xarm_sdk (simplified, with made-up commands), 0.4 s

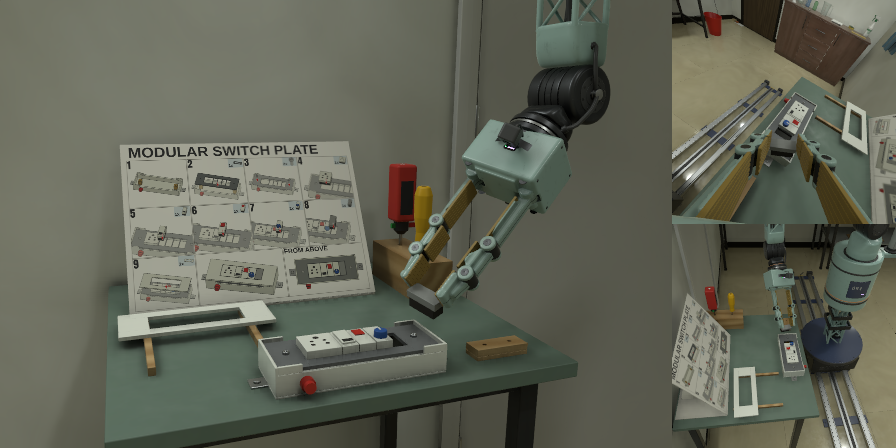R 426 -471 111, 69 13 -71, 38 -90 20, 49. Camera 812 219 344, -33 -92 -20, -94 33 1
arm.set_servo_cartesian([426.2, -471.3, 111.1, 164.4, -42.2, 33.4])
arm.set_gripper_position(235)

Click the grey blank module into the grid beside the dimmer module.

arm.set_servo_cartesian([453.7, -462.9, 110.2, 163.2, -57.5, 23.8])
arm.set_gripper_position(183)
